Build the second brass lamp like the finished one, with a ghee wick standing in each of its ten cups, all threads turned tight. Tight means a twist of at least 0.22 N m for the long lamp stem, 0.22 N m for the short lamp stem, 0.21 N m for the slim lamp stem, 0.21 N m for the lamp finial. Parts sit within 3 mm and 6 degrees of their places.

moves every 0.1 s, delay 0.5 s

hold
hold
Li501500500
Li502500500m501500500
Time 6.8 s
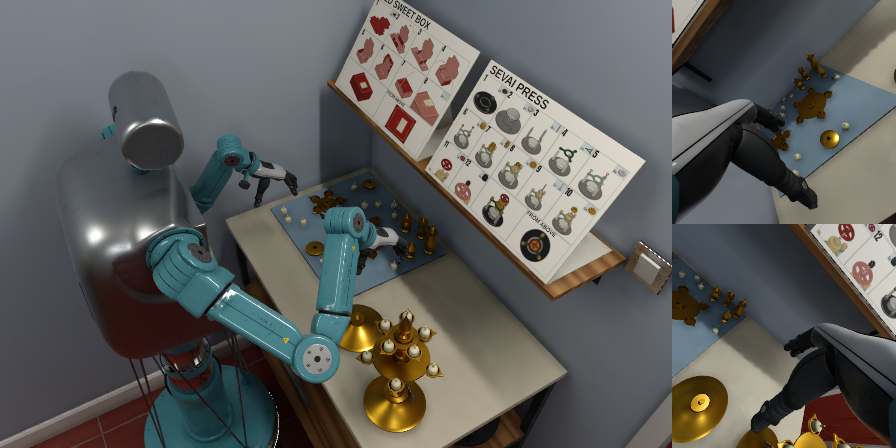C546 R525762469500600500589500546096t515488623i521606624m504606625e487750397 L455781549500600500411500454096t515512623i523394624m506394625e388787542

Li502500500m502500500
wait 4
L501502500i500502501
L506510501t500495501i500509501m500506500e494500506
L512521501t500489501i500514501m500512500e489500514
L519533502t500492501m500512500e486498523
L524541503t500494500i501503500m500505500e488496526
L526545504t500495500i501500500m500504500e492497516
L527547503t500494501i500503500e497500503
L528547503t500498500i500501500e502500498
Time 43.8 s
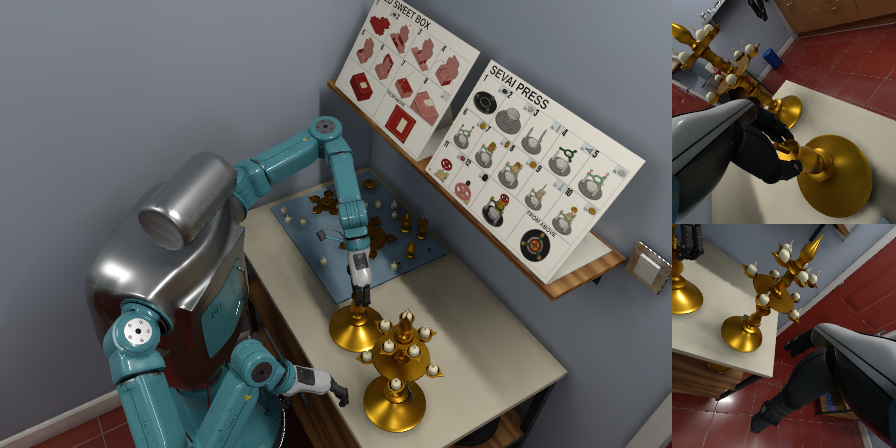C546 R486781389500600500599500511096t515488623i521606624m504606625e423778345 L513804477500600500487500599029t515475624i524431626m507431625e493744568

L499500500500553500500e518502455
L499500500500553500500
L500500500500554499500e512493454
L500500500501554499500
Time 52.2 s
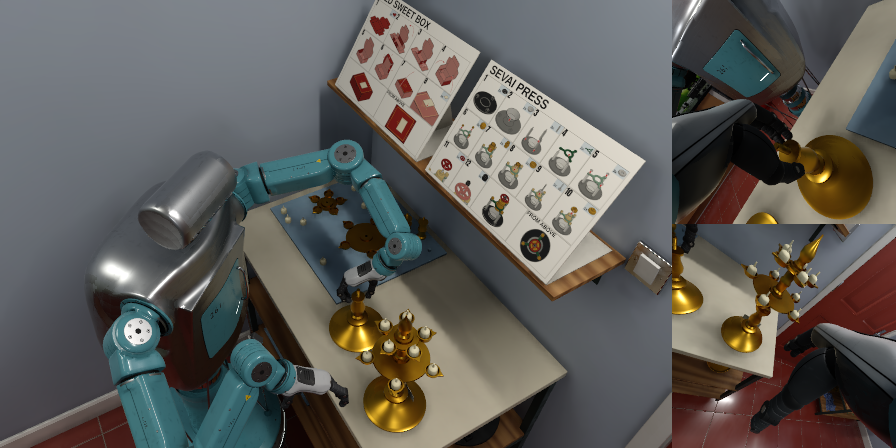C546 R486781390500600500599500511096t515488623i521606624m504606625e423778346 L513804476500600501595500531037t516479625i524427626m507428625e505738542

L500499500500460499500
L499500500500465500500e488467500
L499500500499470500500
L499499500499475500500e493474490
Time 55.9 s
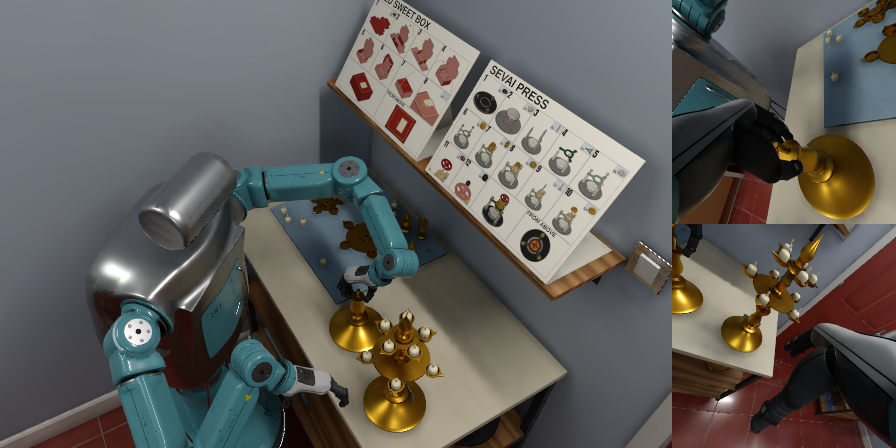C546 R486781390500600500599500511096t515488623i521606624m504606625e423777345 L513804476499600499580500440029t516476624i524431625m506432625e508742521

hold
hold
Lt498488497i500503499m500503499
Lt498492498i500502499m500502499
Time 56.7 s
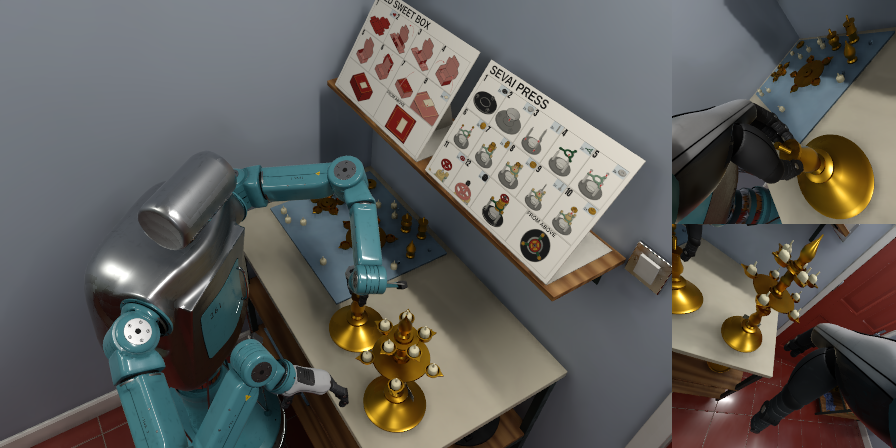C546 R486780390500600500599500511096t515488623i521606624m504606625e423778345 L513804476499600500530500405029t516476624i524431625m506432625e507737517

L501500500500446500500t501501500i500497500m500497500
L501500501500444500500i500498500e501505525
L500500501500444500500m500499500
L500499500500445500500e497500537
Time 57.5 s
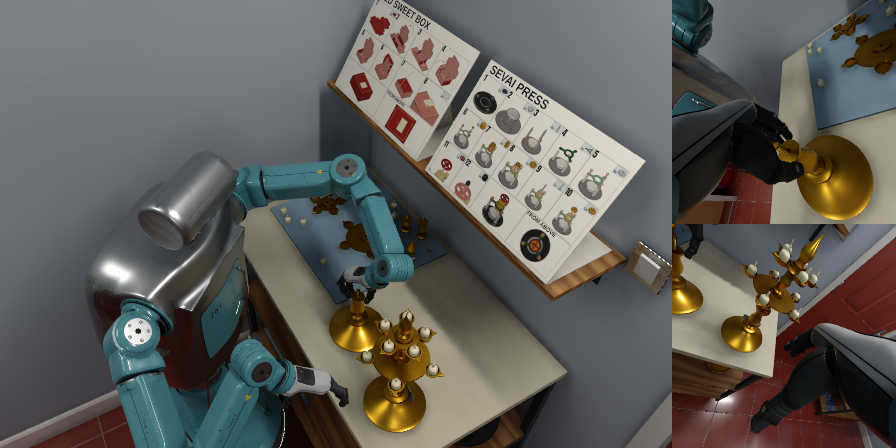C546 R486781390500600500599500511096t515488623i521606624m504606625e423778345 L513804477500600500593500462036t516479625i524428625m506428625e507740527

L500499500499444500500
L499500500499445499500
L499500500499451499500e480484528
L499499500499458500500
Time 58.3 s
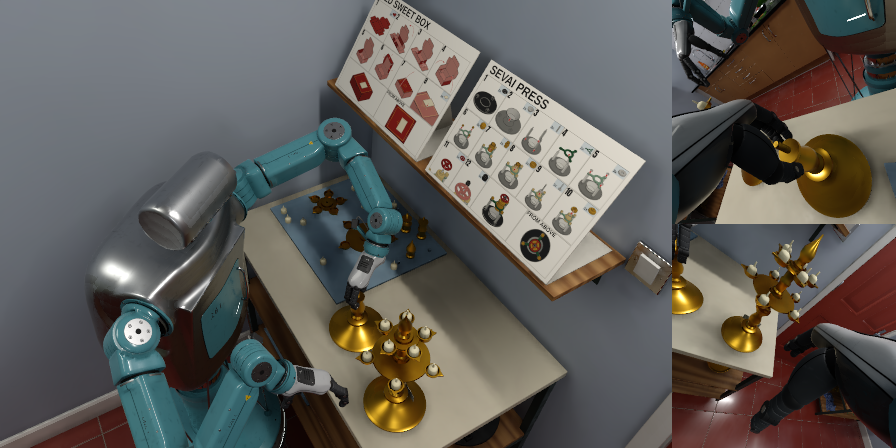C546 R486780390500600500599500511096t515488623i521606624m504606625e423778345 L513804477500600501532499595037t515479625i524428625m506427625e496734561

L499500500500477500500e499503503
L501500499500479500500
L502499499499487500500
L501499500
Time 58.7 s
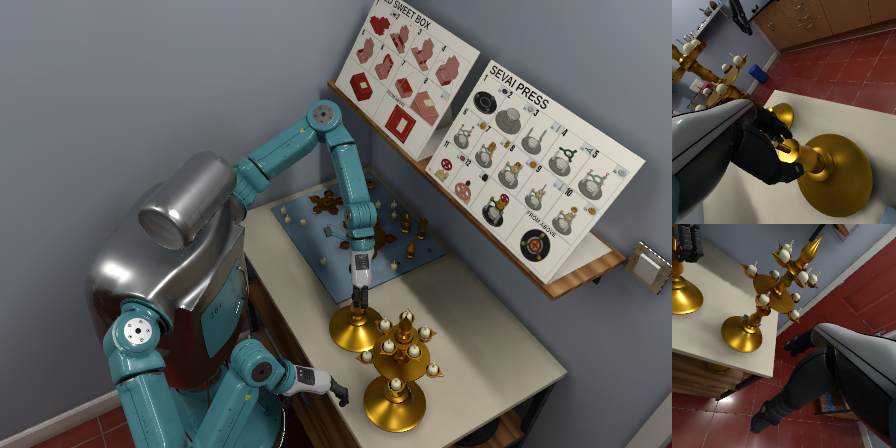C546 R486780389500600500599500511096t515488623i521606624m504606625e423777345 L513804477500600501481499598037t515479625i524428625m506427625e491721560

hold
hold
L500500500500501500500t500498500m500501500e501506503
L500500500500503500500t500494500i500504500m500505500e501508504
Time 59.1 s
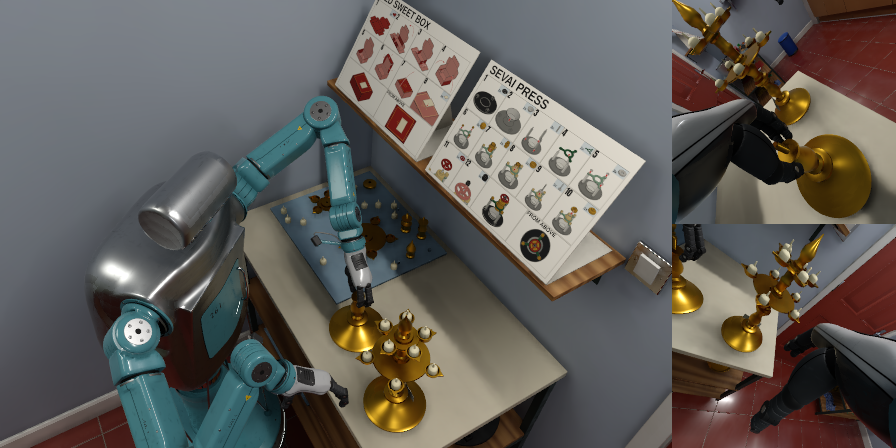C546 R486781390500600500599500511096t515488623i521606624m504606625e423778345 L513804477500600501452499588037t515479625i524428625m506427625e491722562

L500500500500506500500e501507502
L500501500500509500500t500499500i500504500m500505500
L500501500500517500500t500496499i500501500m500501499e501509504
L500501500501524500500t500490497i499502499m500503498e503519508
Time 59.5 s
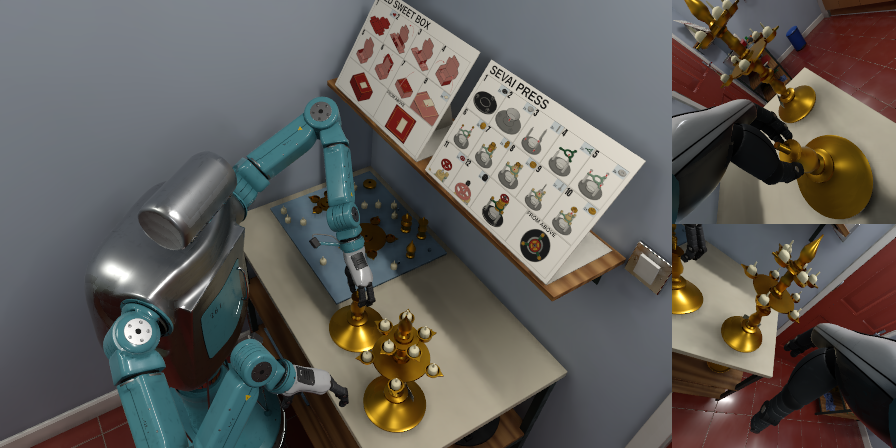C546 R486780390500600500599500511096t515488623i521606624m504606625e423778345 L513804477500600500451500587037t515479625i524428625m506427625e491723562

L500500500500528500500t500485497i499505499m500505498e505527507
L501500500500532500500t500486497e508533505
L500500500500538500500i499506499m500506498e511538497
L500500500500544500500
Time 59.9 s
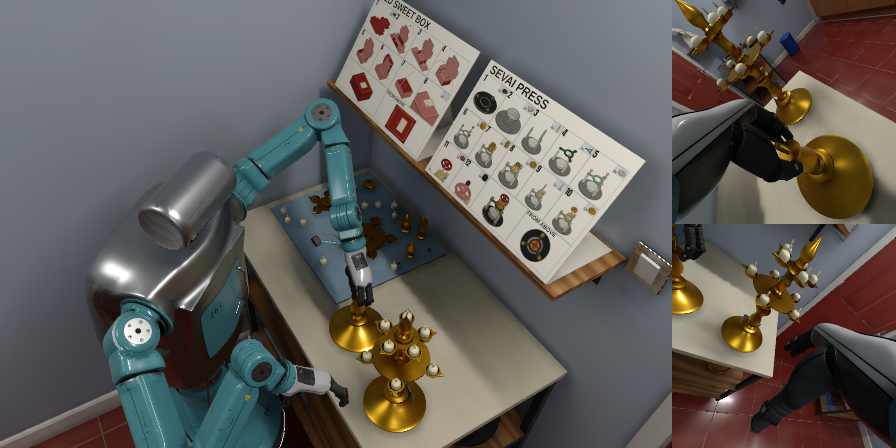C546 R486781390500600500599500511096t515488623i521606624m504606625e423777345 L513804477500600500461500592031t516477625i524430625m506431626e491726564

L500500500500549500500
L500500499500553500500
L500500499499555500500
L499500500500556500500e519505453
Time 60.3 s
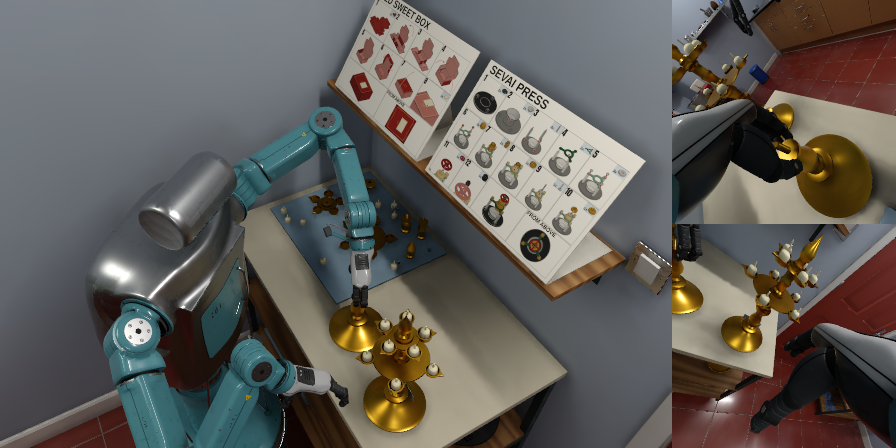C546 R486780390500600500599500511096t515488623i521606624m504606625e423778345 L513804477500600501503499600029t516475624i524430625m506431625e494740565

L499500500500556500500
L499500499501556500500e512496450
L499500500501556499500e508492453
L499500500501556499500
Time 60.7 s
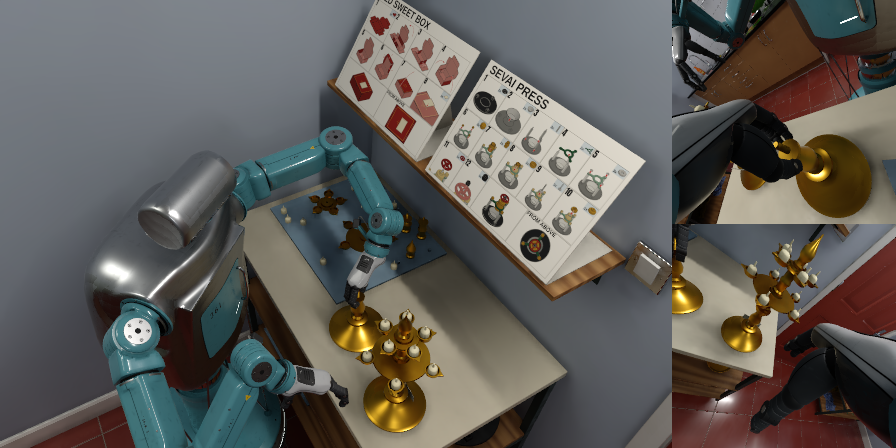C546 R486781390500600500599500511096t515488623i521606624m504606625e423777345 L513804477500600500569500572029t516474624i523430625m506431625e503747552

L499500500501556499500e501491465
L499500500500556499500e499483469
L499500500500556499500e496475476
L500500501501554499500t498486497i500505499m500505499e496479482
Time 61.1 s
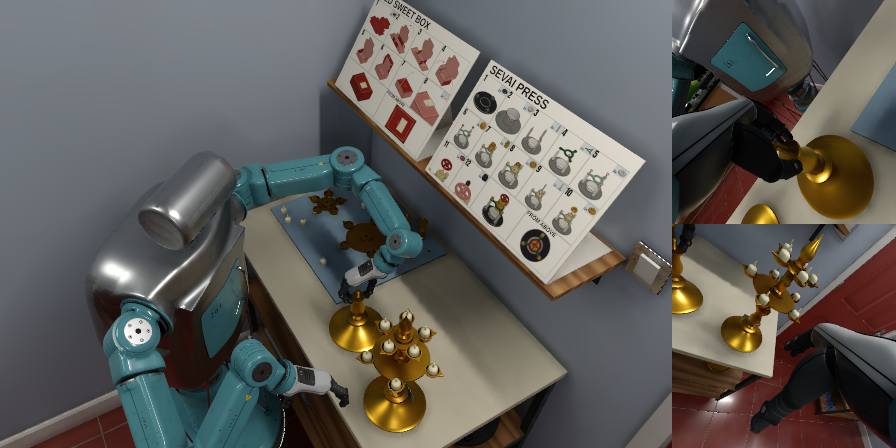C546 R486781390500600500599500511096t515488623i521606624m504606625e423778345 L513804477499600499600501499029t516475625i523431625m506431625e508746532

L500500501501537499500
L500500501501516499500
hold
hold
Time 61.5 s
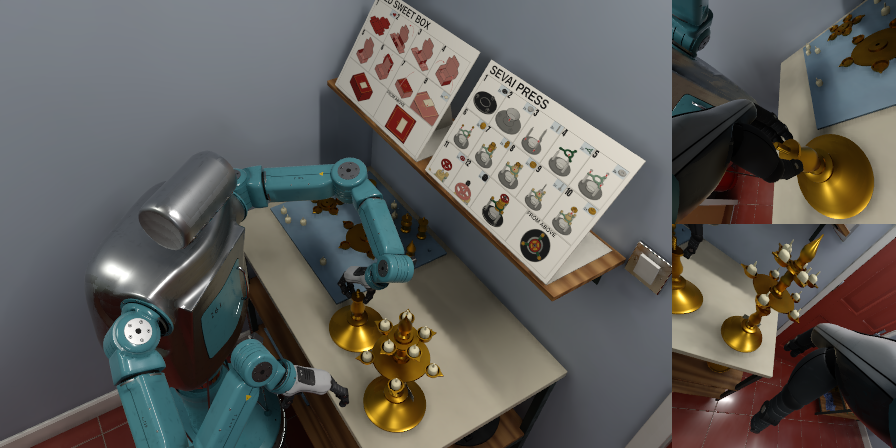C546 R486781390500600500599500511096t515488623i521606624m504606625e423778345 L513804476499600499568500426029t517475625i523430625m506431625e507740519

L500500500500500500500
hold
hold
hold
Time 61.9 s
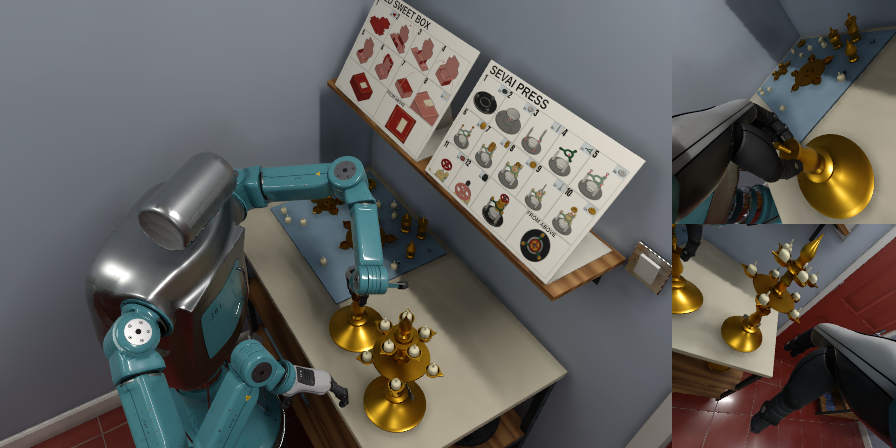C546 R486781390500600500599500511096t515488623i521606624m504606625e423778345 L513804476499600500530501405029t516475625i524431625m506431625e507738517

Lt498488497
L500500501500497498500t499494498i500503499m500502499
L500500502500491498500t500501500i500499500m500499500
L500500501500473498500
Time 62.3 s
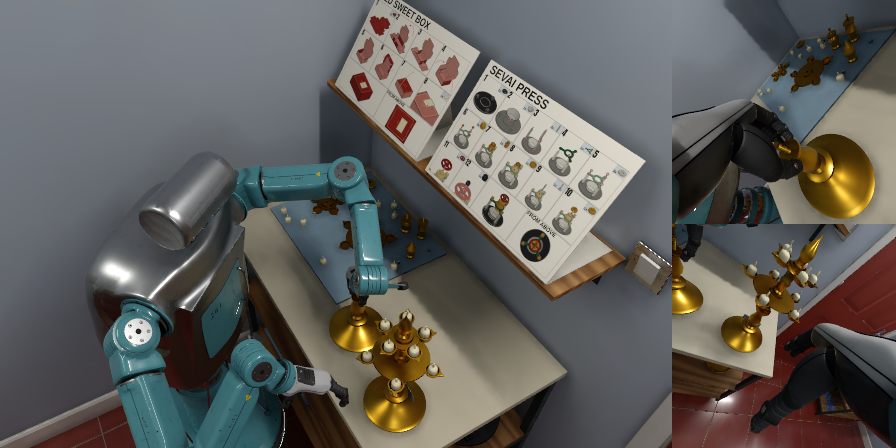C546 R486781390500600500599500511096t515488623i521606624m504606625e423778345 L513804476498600500530501405029t516475625i524430625m506431625e507738517

L501500501500455498500t500501500i500498500m500498500e502506510
L502500501500446499500t501501500i500497500m500497500
L501501501500444500500t501502500e501504524
L500501501500444500500i500499500
L500500501500445499500e497500538
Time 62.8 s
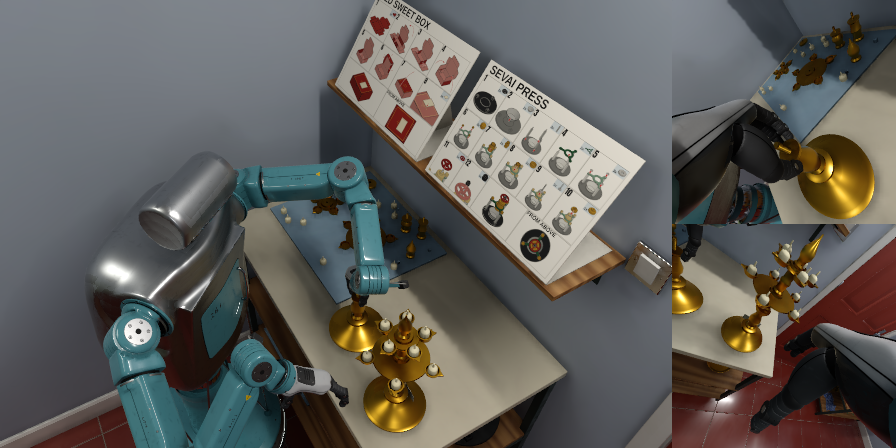C546 R486780390500600500599500511096t515488623i521606624m504606625e423778345 L513804476499600500540501408032t516477625i524430625m506430625e507739518

L500500501500445500500t500501500
L501499500500444500500t499500500e491497545
L501500500500444500500
L500500501499444499500i499501500e483492547
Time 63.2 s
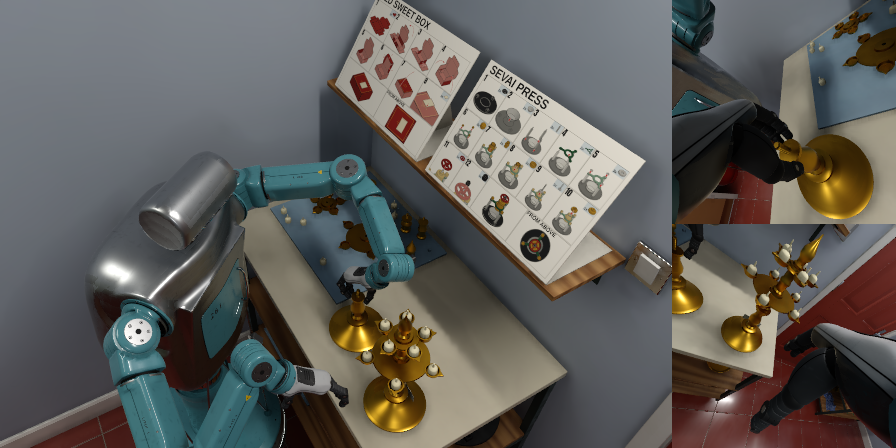C546 R486780390500600500599500511096t515488623i521606624m504606625e423778345 L513804476500600500593500463037t516479625i524427625m506427625e507741527

L500500501499445499500
L500500501499446499500
L500500500499451500500e480483527
L500499500499457500500
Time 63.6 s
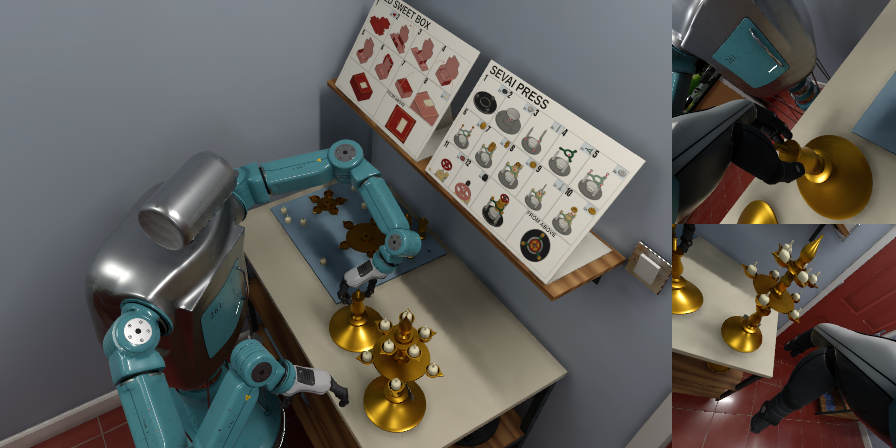C546 R486781390500600500599500511096t515488623i521606624m504606625e423778345 L513804476500600501590500543037t516479625i524427625m506427625e504740546

L499499500500462499500
L499500499500468499500e490465493
L499499500499473500500e492469489
L499500500499476501500e495482494
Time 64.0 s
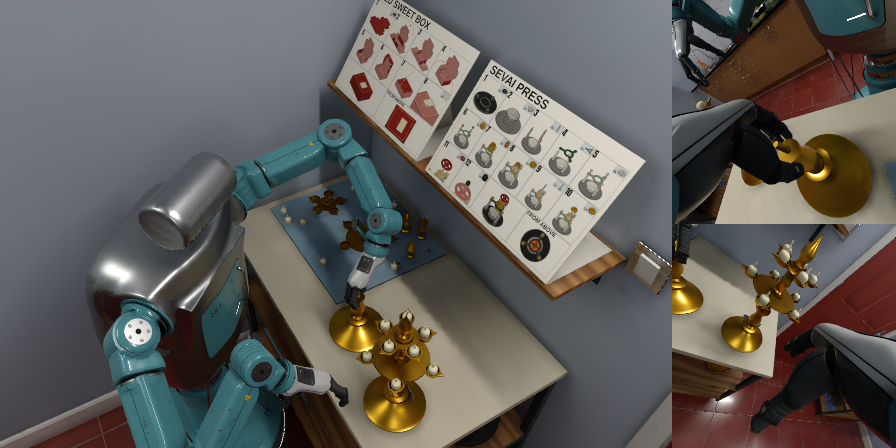C546 R486780390500600500599500511096t515488623i521606624m504606625e423778345 L513805477500600501532499595037t515479625i524428625m506427625e496735561

L499500500500476501500e499500503
L500500500500482500500
L501499500500491499500
L501499500
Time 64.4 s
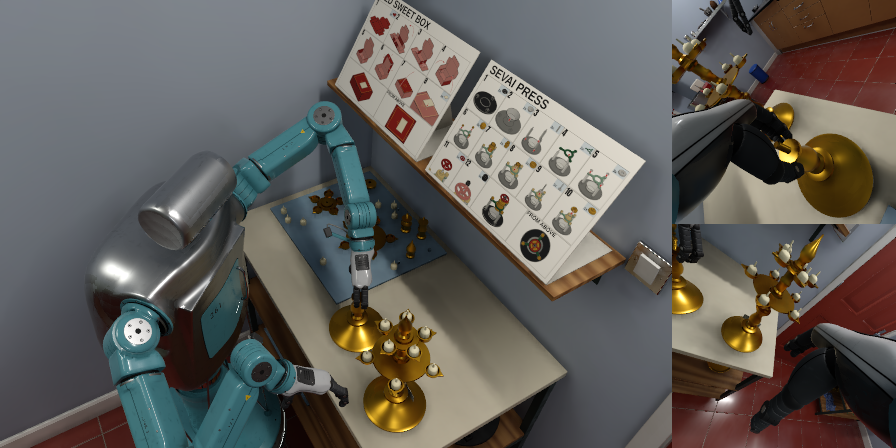C546 R486781390500600500599500511096t515488623i521606624m504606625e423778345 L513804477501600501480499598037t515479625i523428625m506427625e491722561

hold
hold
L500500500500501500500t500495500i500503500m500504500e501506502
L500500500500502500500t500494500i500505500m500505500e501508504
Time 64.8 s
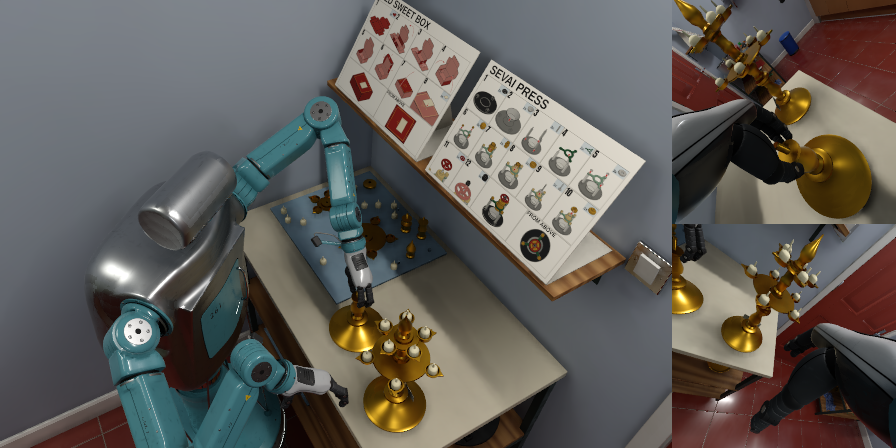C546 R486781390500600500599500511096t515488623i521606624m504606625e423778345 L513804477500600500453500588037t515479625i523428625m506427625e491722562

L500501500500505500500t500494500m500505500e500504504
L500501500500509500500t500498500i500501500m500501500e500503502
L501501500500517500500t500493498i500502499m500502499e501509505
L501501500500525500500t500488497i500505499m500505498e503520509
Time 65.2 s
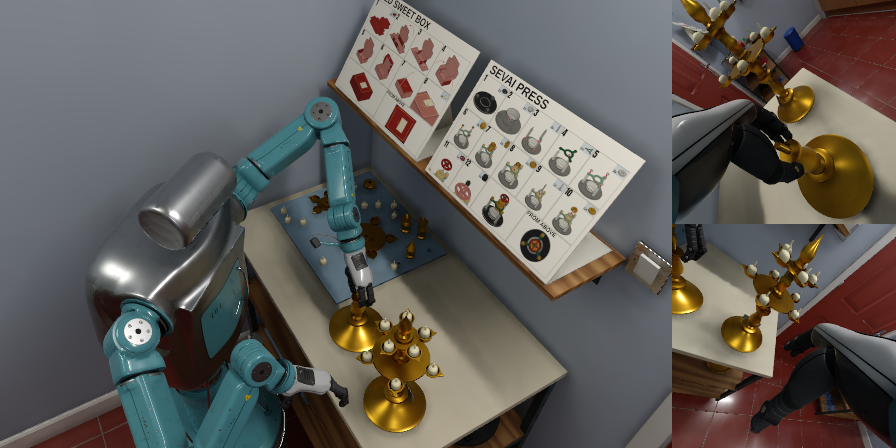C546 R486780390500600500599500511096t515488623i521606624m504606625e423778345 L513804477500600501453500588035t516478625i523428625m506428625e491723562

L501500500500528500500t500485496i499506499m500506498e506530507
L500500500500532500500i499506499e508534504
L500500500500539500500i499507498m500506498e511538497
L500500500500545501500
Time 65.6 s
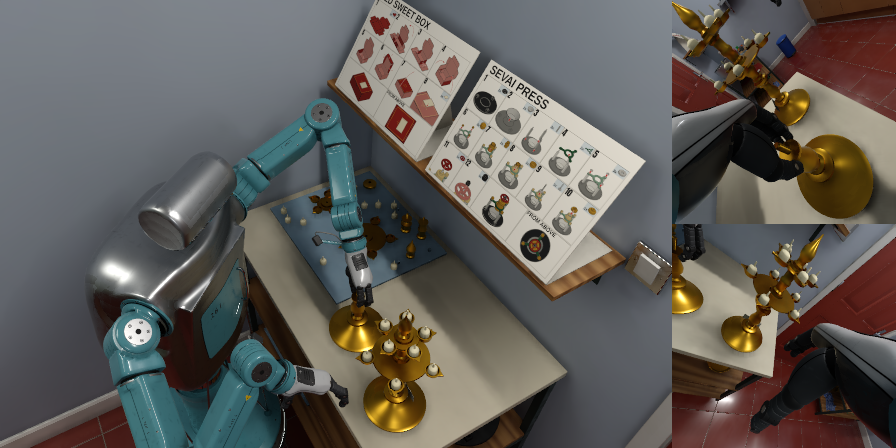C546 R486780389500600500599500511096t515488623i521606624m504606625e423778345 L513804477500600501466499594031t516476625i524430625m506431626e491726563

L500500500500550501500
L500500499500554500500
L500500500499556500500
L499500500499556500500e518504454
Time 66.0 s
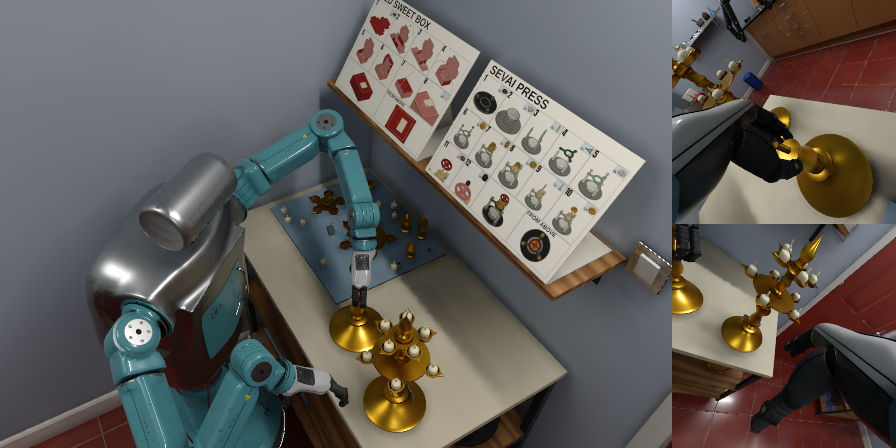C546 R486781390500600500599500511096t515488623i521606624m504606625e424778345 L513804477500600501513499599029t516475624i524431625m506431625e495740565

L499500500500555499500
L500500500501555499500e511494451
L500500500501555499500
L499500500501555499500e504494459
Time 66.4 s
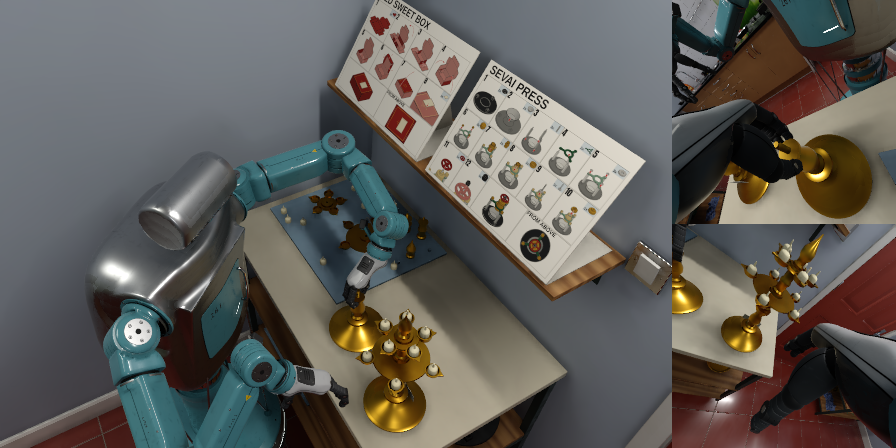C546 R486781390500600500599500511096t515488623i521606624m504606625e423778345 L513804477500600500578500562029t516475624i524430625m506431625e503747551

L500500500501555499500e501489464
L500500501501556499500e498482471
L500500501500556499500e496477478
L500500501500553499500e496480485
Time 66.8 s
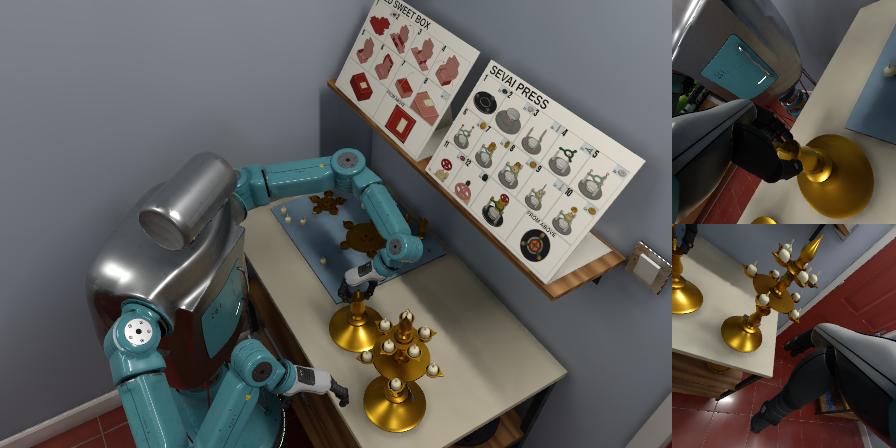C546 R486780390500600500599500511096t515488623i521606624m504606625e423778345 L513804476500600499599500486029t516475624i524431625m506431625e508746532

L500499501501535499500
L500499501501514499500
hold
hold
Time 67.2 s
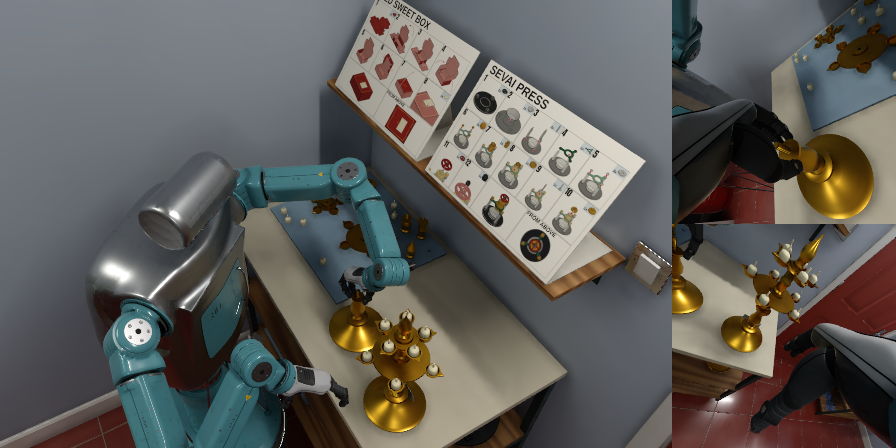C546 R486781389500600500599500511096t515488623i521606624m504606625e423778345 L513805476499600499558500419029t516475624i524431625m506431625e507740519

L501500501500497500500t499489497i499505499m500505498
L501500501500491500500t500496499i500502499m500502499
L500500501500473500500t501500500i500499500m500499500e501503503
L500500501500455500500t501501500i500498500m500499500
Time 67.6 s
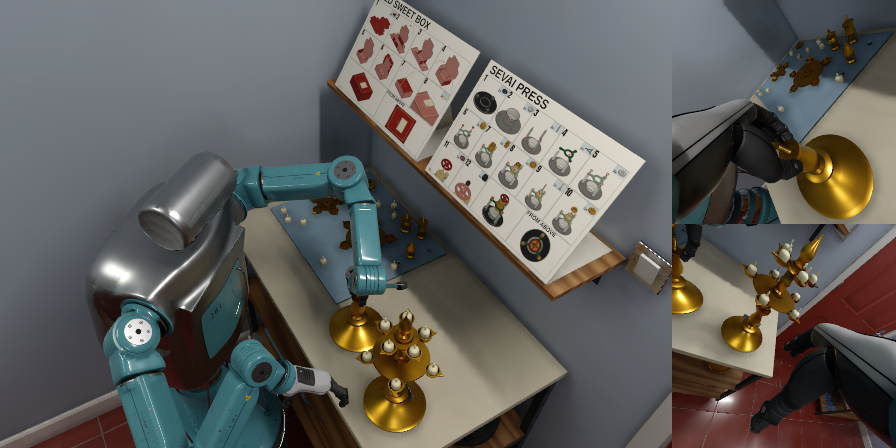C546 R486781389500600500599500511096t515488623i521606624m504606625e423778345 L513805476500600500530500405029t516475624i524431625m506431625e507737517

L500500500500446500500t501501500i500498500m500498500e502507517
L501500500500444500500t501501500i500498500m500498500
L500500500500444500500i500499500e500503530
L500500500500445500500t501501500m500499500
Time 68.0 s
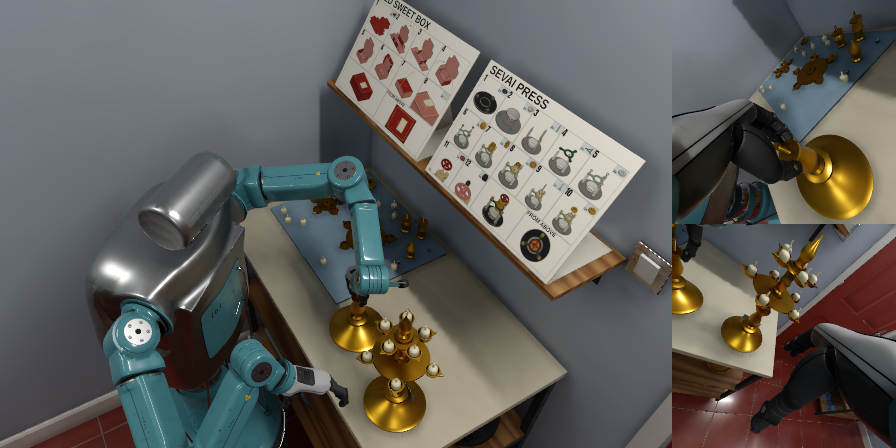C546 R486780390500600500599500511096t515488623i521606624m504606625e423778345 L513805477500600500546500411031t515477624i524431625m506431625e507738518

L500499500500445500500t500501500e494497542
L500500501499445500500
L500500500499444500500e487495548
L500500500499444500500t499500500i500499501
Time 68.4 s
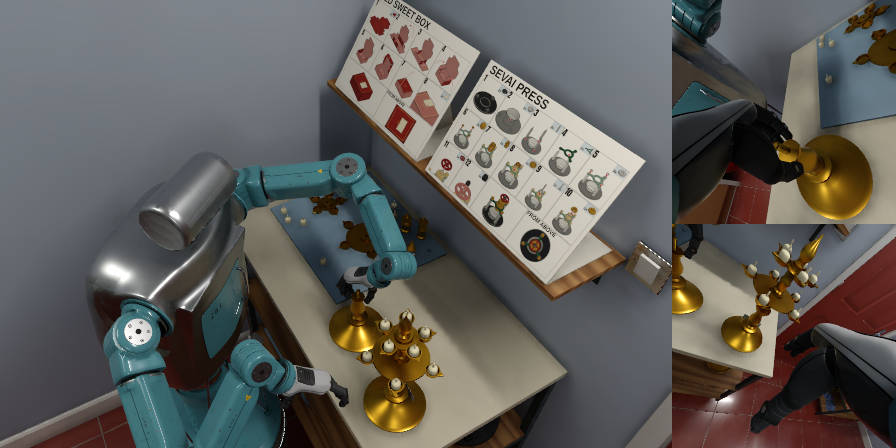C546 R486780390500600500599500511096t515488623i521606624m504606625e423778345 L513805476500600500596500472035t516478624i524428625m506428625e507740527

L500499500499445500500e481491543
L500499500499446500500
L500499500499451499500
L499500500500456499500e483475516
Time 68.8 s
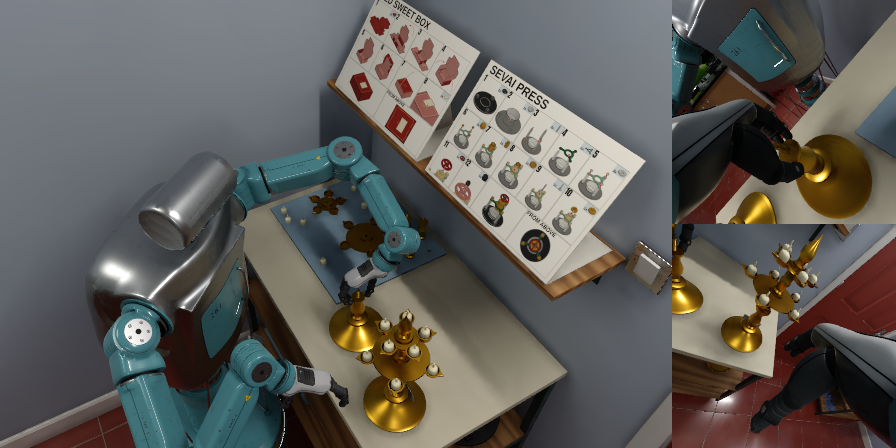C546 R486780390500600500599500511096t515488623i521606624m504606625e423778345 L513805477500600501586500550036t516479624i524428625m506428625e504739545

L499500499499461500500
L499499499499469500500e489463493
L499499500500475500500e492471491
L499499501500477500500e495487497
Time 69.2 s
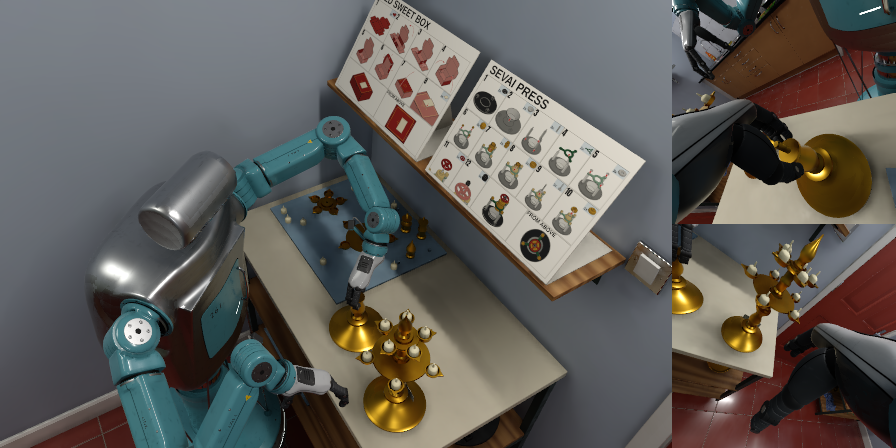C546 R486781390500600500599500511096t515488623i521606624m504606625e423778345 L513805477500600501526499597036t515479624i524427626m506428625e496734561

L499500500500477501500e499503504
L501499499499481500500
hold
hold
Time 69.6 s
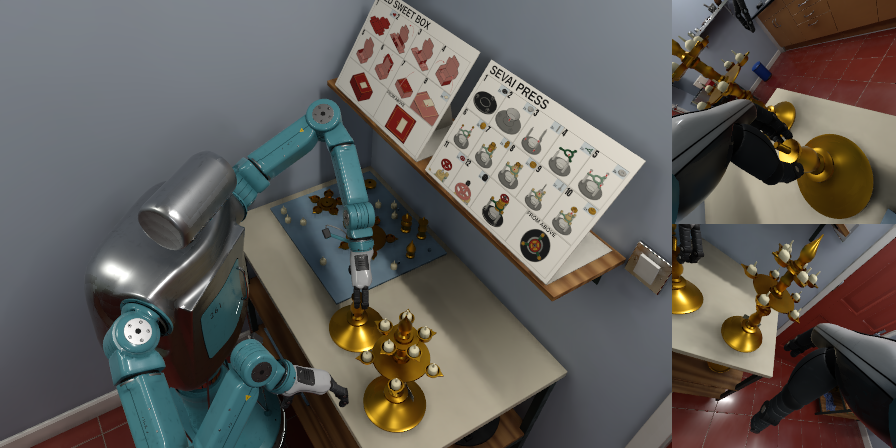C546 R486781389500600500599500511096t515488623i521606624m504606625e423778345 L513805477500600501478499598036t515479624i524427626m506428625e491721560

hold
L500500500500501500500t500497500i500504500m500502500e500502503
L500500500500502500500t500494500i500507500m500505500e501506502
L500500501500505500500i500507500e500505503
